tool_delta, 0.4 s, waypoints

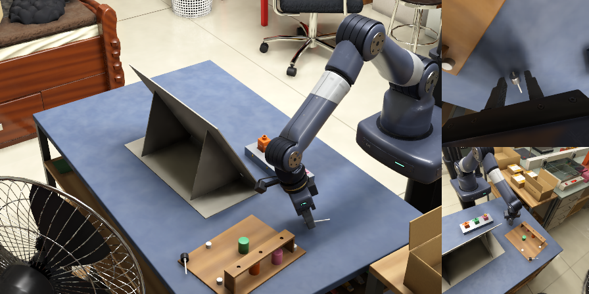R 212 1125 1294, 33 94 7, -20 -1 98, 36. Base. Camera 1150, 0 57 82, 100 1 0

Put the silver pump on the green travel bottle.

R500500506500500500500 B500500500
